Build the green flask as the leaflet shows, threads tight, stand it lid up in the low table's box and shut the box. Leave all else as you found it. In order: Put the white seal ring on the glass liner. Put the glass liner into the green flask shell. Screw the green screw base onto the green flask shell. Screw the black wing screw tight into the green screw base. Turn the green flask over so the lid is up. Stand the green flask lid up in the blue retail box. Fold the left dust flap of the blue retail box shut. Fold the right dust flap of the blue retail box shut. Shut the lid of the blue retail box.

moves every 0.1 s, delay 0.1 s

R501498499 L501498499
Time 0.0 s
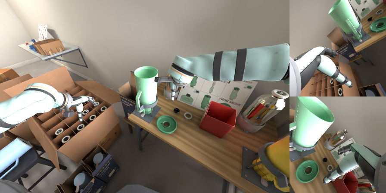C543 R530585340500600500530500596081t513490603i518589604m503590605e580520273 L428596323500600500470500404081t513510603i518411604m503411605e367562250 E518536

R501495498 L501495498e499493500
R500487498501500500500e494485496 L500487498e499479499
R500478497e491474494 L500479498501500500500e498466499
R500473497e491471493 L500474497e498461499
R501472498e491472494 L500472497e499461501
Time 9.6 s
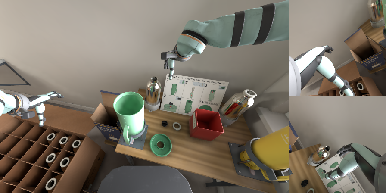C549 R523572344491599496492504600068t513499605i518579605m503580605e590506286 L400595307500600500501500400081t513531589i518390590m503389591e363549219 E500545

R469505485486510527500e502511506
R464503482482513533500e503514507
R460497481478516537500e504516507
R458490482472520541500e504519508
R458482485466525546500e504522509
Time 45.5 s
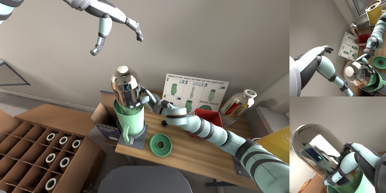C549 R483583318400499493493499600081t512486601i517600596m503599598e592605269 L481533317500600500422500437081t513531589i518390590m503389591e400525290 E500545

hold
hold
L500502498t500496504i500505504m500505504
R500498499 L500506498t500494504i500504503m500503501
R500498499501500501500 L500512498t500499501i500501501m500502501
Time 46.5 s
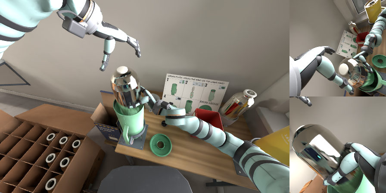C549 R482583318400497493493497600081t512486601i517600596m502599598e591606268 L480544317500600500422500437081t513523596i518398595m503395595e397531290 E500545

L500522499
L501522499
L501522498
L500520498
L500516499e499516501
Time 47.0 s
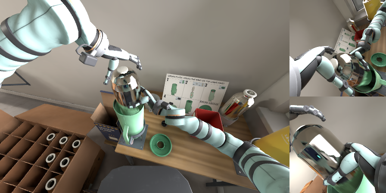C549 R482583318400497493493496600081t512486601i517600596m502599598e591606267 L480558317500600500422500437081t513526594i518395594m503395595e394541289 E500545

L500512499
L500508498
L501504498
L501501499
hold
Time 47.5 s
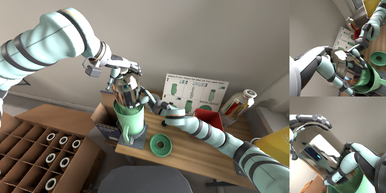C549 R482583318400497493493496600081t512487601i517600596m502600598e591606267 L480563317500600500422500437081t513527593i518395594m503395595e394544290 E500545

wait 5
Ri500491504m501484504
hold
hold
Li500504504m500504504
hold
Li500506504m500505504
Li500508505m500506504
Li500508505m500506504
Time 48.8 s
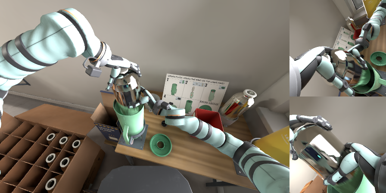C549 R482583318400497493493496600081t512487601i517601595m502600599e591607267 L480563317500600500422500437081t513527593i518399597m503399599e394544290 E500545

R500497499 Lt500495503i500504502m500502501
R500497499 L500499498t500483509i500513504m500507501
Lt501470512i499521505m500511501
Lt502467510i499524505m500513502
Rt505528505m502482504 Lt502470507i499527505m501517503
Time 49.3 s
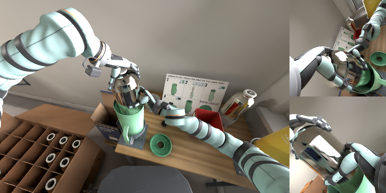C549 R482583318400497493493496600081t510487601i516600596m502600599e591607267 L480563317500600500422500437081t512517599i518406601m503403600e394544290 E500545

Lt502470505i498528505m501518503
Lt501470505
hold
R501498499t502514504i500496502m501491502
Rt500501500i500501500m500501500
Rt499499499i500501499m500501499
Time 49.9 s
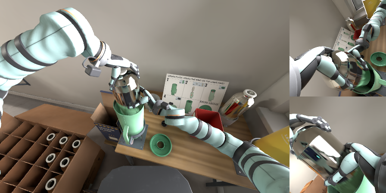C549 R482583318400497493493496600081t509486601i517600596m502600599e591607267 L481563317501600500422500437081t514516600i519408602m503405601e394545290 E500545

Rt499499499i500502498m500502498 Lt499469505
Rt501498499i500502498m500502498
Ri500503498m500503498
Rt500492495i500505497m501505496
Rt502491495i501505498m501504497 Lt498468506i498523504m502513502
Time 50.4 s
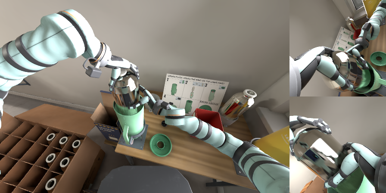C549 R482583318400497493493496600081t509483599i517604593m502603597e591607267 L480563317500600500422500437081t514517600i518410602m503407602e394545290 E500545

Rt503492495i501503499
Rt503495496i501500501
Rt502497498
Rt501498499 Lt498469505i498524503m502514502
hold
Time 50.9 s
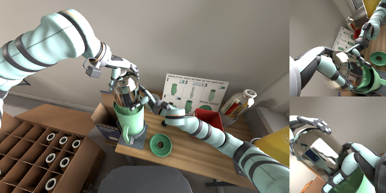C549 R482583318400497493493496600081t512473593i518607593m503607594e591607267 L480563317500600500422500437081t513518600i519409603m503407602e394545290 E500545

hold
R502498499
R506498499
R513498499
R521498500
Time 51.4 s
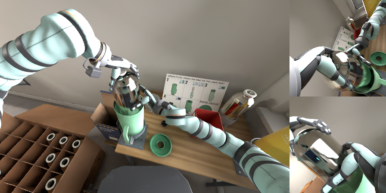C549 R483583318400497493493496600081t512472592i518606593m503607594e592606267 L480563317500600500422500437081t513517601i519409602m503406602e394545290 E500545

R527498500
R532498501 Lt498471505m502516502
R534500501499501498500
R532503501497503494500
R529508502493505488500 L500500499
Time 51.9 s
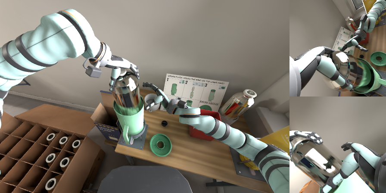C549 R500583319400499495495498600081t512472592i518606593m503607594e608596261 L480563317500600500422500437081t513517601i519409602m503406603e394545290 E500545

R526513503490507482500e527459505 L500503499
R524519503488507477500e524450512 L499510499t498472505i498525504
R523524502486505472500 L499517498
R521529500486500470500 L500522498
R520533498487494470500 L500525499
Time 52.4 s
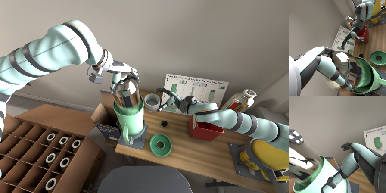C549 R514596322408539501509518598081t512472592i518606593m503607594e619570268 L480570317500600500422500437081t513517600i519409603m503406603e393551289 E500545

R519535495489487472500 L499526499
R516536492493480474500 L499526499
R512535488498475477500 L500524499e500522497
R507533485502471481500 L500522498t499473505i497525503e501521497
R504531483506469485500 L500519498e500518496
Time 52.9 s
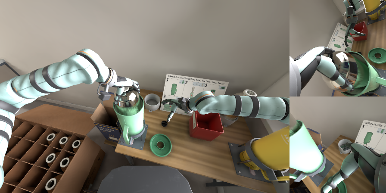C549 R524618317441575470488529595081t512472592i518606593m503607594e616555277 L481586317500600500422500437081t512517600i519409603m504407603e392562287 E500545

R502529482510468487500 L499517499
R500526481513469489500 L499516498
R498524480516469490500 L500516498
R497522479518470492500 L500516499
R496521478519471493500 L500516499t499474505i497525503m502516502
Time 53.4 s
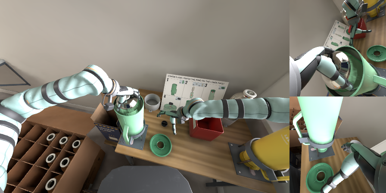C549 R526634307481592467440515578081t512472592i518606593m503607594e612561281 L480597317500600500422500437081t513517600i519410603m504407603e392570284 E500545

R496521479520474494500 L500515499
R496522481519477495500 L500513498
R497524484515481496500 L500511498
R498528488511486497500 L500508499
R499530492507492498500 L500506499
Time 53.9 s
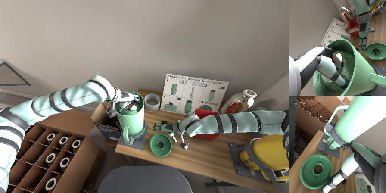C549 R524646299498600493413502550081t512472592i518606593m503607594e611570279 L480605317500600500422500437081t513517600i519410603m504407603e392575283 E500545

R499528496 L500505499
R500523498501499500500 L500505499
R500516499501500500500 L499505499
R500508499 L500503499
L500502499
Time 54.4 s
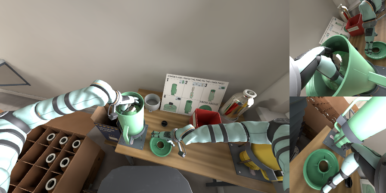C549 R524661297500600500410500543081t512472592i518606593m503607594e608581276 L480609318500600500422500437081t513517600i519410603m504407603e392578281 E500545

R500499499
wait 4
Lt500474505i497526503m502517502
R500499500
hold
hold
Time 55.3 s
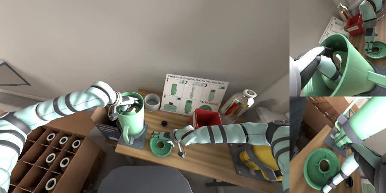C549 R524662298500600500410500544081t512472592i518606593m503607594e608581276 L480610318500600500422500437081t513518600i519410603m504407603e392578281 E500545

hold
Lt501486504i498513503m501508501
Lt499500500i500500501m500500501
Lt500501499i500499499m500499499
Lt500502498i500500499m500499498
Li500501499m500499498
Lt500502499
L500498499500499500500t499499501i499496499m500499500
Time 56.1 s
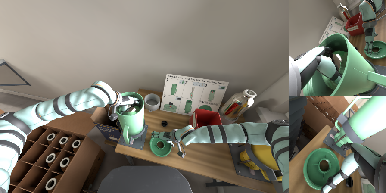C549 R524662298500600500410500544081t512472592i518606593m503607594e608581276 L480610318500600500422500437081t513518599i519407601m503406603e392578281 E500545

L500498499500497500500t499497501i498498499m500501500
L500497499501494500500t500498501m500501500
L500496499501490500500t501499500i499500500
L501495499500488500500i500499500
L501494499500486500500
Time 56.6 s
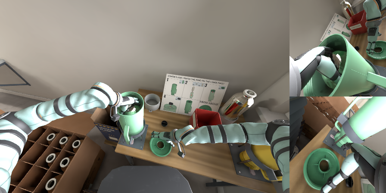C549 R524662298500600500410500544081t512472592i518606593m503607594e608581276 L480610318500600500430500428081t512517600i518404600m504405603e394578282 E500545

L500493499501485500500t501500500m499502500
L500494498500484500500t500499500
L500494499500484500500t499498501i500501501
L500494499500485500500
L500494499500484500500t499500500i500502501m500499499e510500508
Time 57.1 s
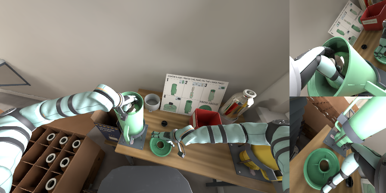C549 R524662298500600500410500544081t512472592i518606593m503607594e608582276 L480607318500600500454500411081t513516600i518404600m503406603e397577286 E500545

L499494499500484501500
L500494498500484501500
L500494499500484500500t500501500
L500493499500485500500
L500492498500486500500
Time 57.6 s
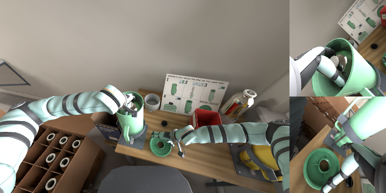C549 R524661298500600500410500544081t512472592i518606593m503607594e608581276 L480604318500600500483500401081t512516600i518406601m503405602e403573291 E500545

L500491498500488500500
L500490499500491501500t501501499
L500491499500494501500
L500493498500496500500
L500495498t501502499
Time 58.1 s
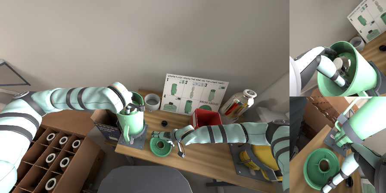C549 R524661297500600500410500544081t512472592i518606593m503607594e608581276 L480600318500600500501500400081t513516600i518406601m503405602e406567295 E500545

L499497499
hold
hold
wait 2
R499499499t500503502i500497502m501498502 L500497498
R499500499t500508505i500491506m501492506 L500494498t499501500
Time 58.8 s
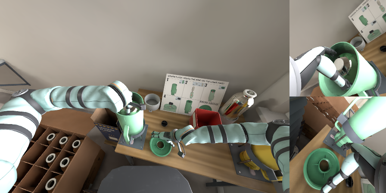C549 R524661297500600500410500544081t512472592i518606593m503607594e608581276 L480600318500600500502500400081t514516600i518406601m503405602e406566295 E500545

R500501499t500512507i500488508m500488508 L500490499
R500502499t500510506i500489508m500488508 L500485499e501492502
R499503499i500489506m500488506 L500478499e501486504
R499503499t500503503i500487505m500488504 L499472499e501478504
R499503499t500503502i500489503m500488502 L499466499e501471504
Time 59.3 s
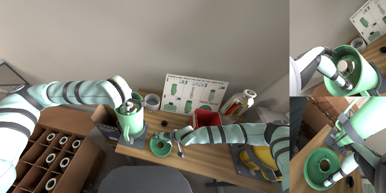C549 R524663298500600500410500544081t512484600i518594602m503593603e608582276 L480594318500600500502500400081t513516600i518406601m503405602e407562296 E500545

R499503499t500504502i500493501m500496500 L500461499e501467504
R500504499t500507503m500496500 L500462499t500499500e503469503
R500503500t500507502 L500465499e502472501
R500502500t500503501i500499501m500499501 L500473499
R499503499t501510502i500492501m500495500 L499482499
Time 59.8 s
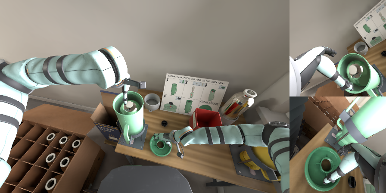C549 R524665298500600500410500544079t512491603i518582605m504583605e607584275 L480574318500600500502500400081t513516600i518406601m503405602e407544298 E500545

R499503498t500505501i500499500m500499500 L499491499
R499503499i500501500
R499503500m500502500
R499503499i500502500
R500503499
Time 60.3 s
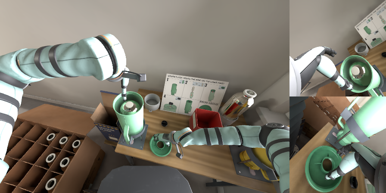C549 R524668298500600500410500544071t513497605i518581606m504581605e606586275 L480570318500600500502500400081t513516600i518406601m503405602e407541298 E500545

R500503499
R500504499
R499505499
R499506499
R499508499
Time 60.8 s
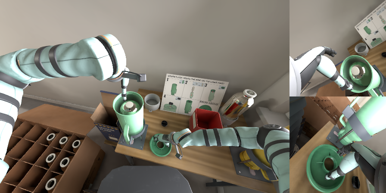C549 R524671298500600500410500544072t512497605i518581606m504582605e605588274 L480570318500600500502500400081t513516600i518406601m503405602e407541298 E500545

R500510499
R500509499
R500507499
R500504499
hold
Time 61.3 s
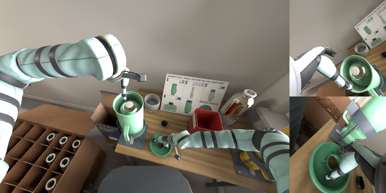C549 R524677298500600500410500544072t512497605i518581606m504582605e603591273 L480570318500600500502500400081t513516600i518406601m503405602e407541298 E500545

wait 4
L499499499
hold
hold
hold
Rt500503500i500496500m500495500
hold
Rt500503500i500496500m500495500
Rt500503500i500496500m500495500
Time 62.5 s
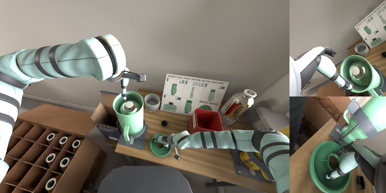C549 R524677298500600500410500544065t513500605i518578606m504578605e603591273 L480570318500600500502500400081t513516600i518406601m503405602e407541298 E500545

Rt500503500i500496500m500495500
Ri500496500m500495500
Rt500503500i500496500m500495500
Ri500496500m500495500
Rt500502500i500496500m500495500
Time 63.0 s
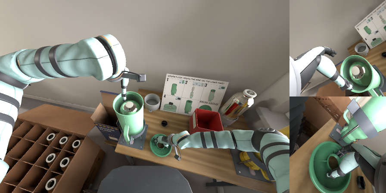C549 R524677297500600500410500544055t513504605i518572606m504571605e603591273 L480570318500600500502500400081t513516600i518406601m503405602e407541298 E500545

Rt500503500i500496500m500495500
Ri500496500m500495500
Rt500498500i500501500m500495500
Rt500506500i500496500m500498500
Rt501516499i500491499m500497499
Rt501524497i500486498m500495498
hold
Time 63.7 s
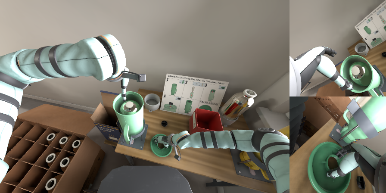C549 R524677298500600500410500544050t513506605i518569605m504567605e603591273 L480570318500600500502500400081t513516600i518406601m503405602e407541298 E500545

R499499500t501523497i500485498m500491499
hold
hold
Rm500491498
hold
R500498499 L499496499500499500500t500496503i500504503m500504503
